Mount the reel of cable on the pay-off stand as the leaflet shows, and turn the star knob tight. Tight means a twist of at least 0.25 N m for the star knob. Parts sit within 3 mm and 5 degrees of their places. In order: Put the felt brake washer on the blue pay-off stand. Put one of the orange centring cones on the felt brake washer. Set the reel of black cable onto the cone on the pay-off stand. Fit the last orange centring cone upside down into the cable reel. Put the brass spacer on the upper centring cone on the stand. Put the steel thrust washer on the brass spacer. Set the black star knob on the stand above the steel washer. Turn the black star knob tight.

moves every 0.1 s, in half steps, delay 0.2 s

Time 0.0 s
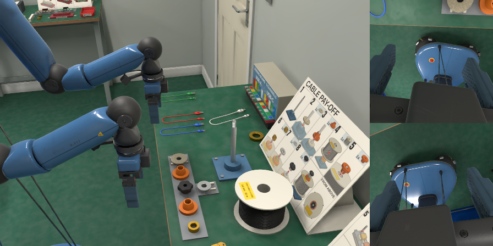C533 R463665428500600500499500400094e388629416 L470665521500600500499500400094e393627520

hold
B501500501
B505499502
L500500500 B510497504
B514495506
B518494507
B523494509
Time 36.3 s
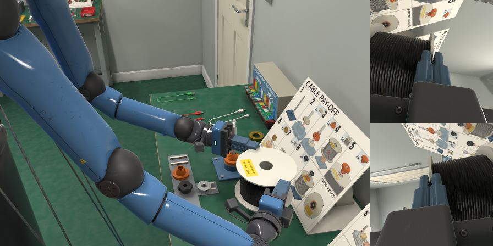C533 R558662428548500588499600500004e464618392 L547662466588500453500400500004e422629506

R498490500 L498488500
R496486501 L496484501
R494482501 L496482501
R496478501 L496478503
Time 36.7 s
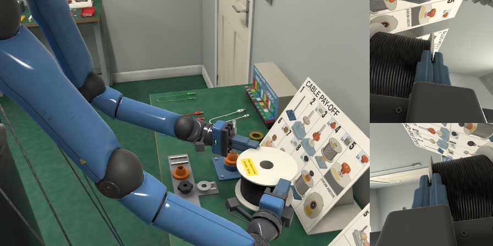C533 R558661428548500588499600500004e462619392 L547661466588500453500400500004e422629506

R496474501 L498472502
R496470501 L496470501
R496468501 L496468501
R496466503 L496466501
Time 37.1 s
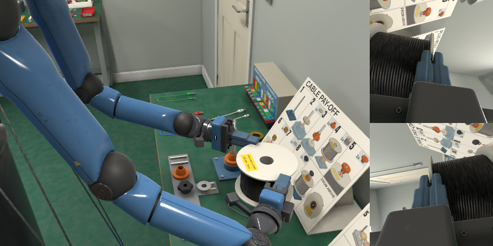C533 R557656428548501588499600500004e458621393 L546656466588500453500400500004e420630506

R496466503 L496464503
R498464502 L497462505
R499464504 L497462505
R499466504 L495462505
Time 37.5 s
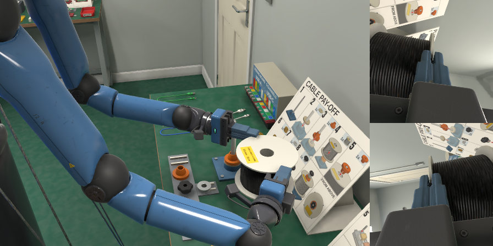C533 R557650429548501588499600500004e455623394 L546650466588500453500400500004e417630507

R499466504 L495464503
R496466503 L495466503
R495468503 L495468503
R495474503 L495470503
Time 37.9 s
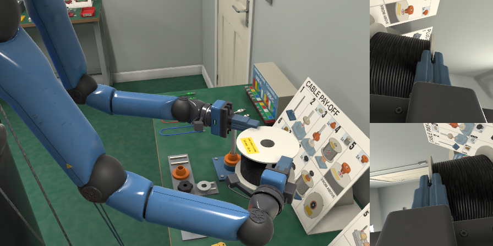C533 R557643430547501588499600499004e453624395 L546643467588500453500400500004e416631507

R495476505 L495470505
R495476507 L495472507
R494476511 L494474509
R494478518 L491474516
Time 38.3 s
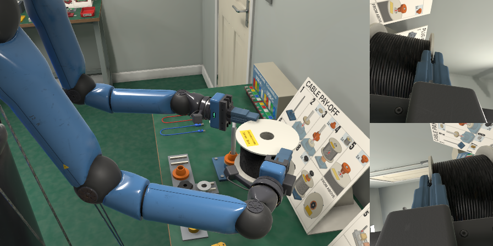C533 R557638431548500588499600500004e451625396 L546638468588500453500400500004e415631507

R490478522 L490474522
R490478529 L487474527
R491478535 L486474532
R487480537 L487476533
